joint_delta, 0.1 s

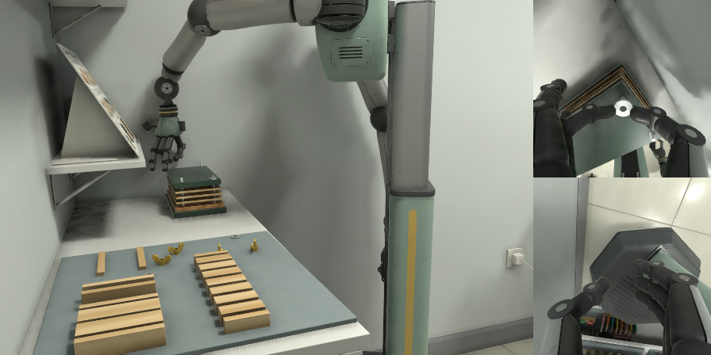R joints -26 15 -57 37 15 -10 -80, -98 -229 511, 1 0 -100, -71 71 -1, 31, tips 0 -25 145, 23 23 146, 0 24 147, -23 23 146. L joints 91 -10 -125 51 -63 23 -126, 608 -36 984, -1 0 -100, -21 -98 0, 16, tips 0 18 129, 23 -78 145, 0 -15 131, -23 -78 145. Torso joints 893. Base. Camera 32 1357 1236, 19 -96 -21, -98 -19 -3

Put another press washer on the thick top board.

R500500500500500500500499t500500500i500500501m500499500r500500500 L490499495496507495500485t500495497i500499500m500508496r500500500 B500500500
